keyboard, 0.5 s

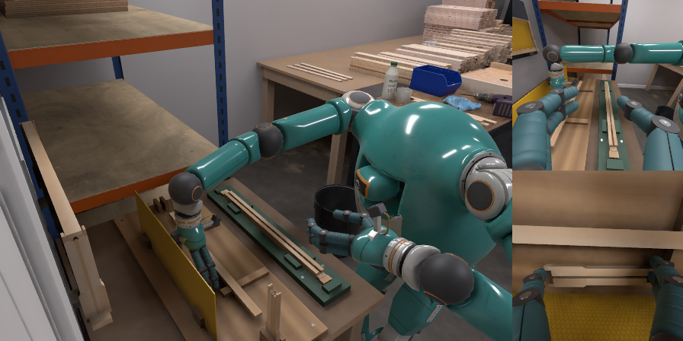R -153 662 667, 0 100 0, 65 0 -76, 126, tips 0 -81 142, 12 80 143, -12 80 143. L 141 441 570, -59 17 79, 80 0 60, 55, tips 0 37 145, 12 -35 146, -12 -35 146. Base. Camera 676, 0 50 87, 100 0 0

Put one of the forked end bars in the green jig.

R> r2 s4 q1 x8 thumb 0 12 5 index 0 -15 5 middle 0 -7 3
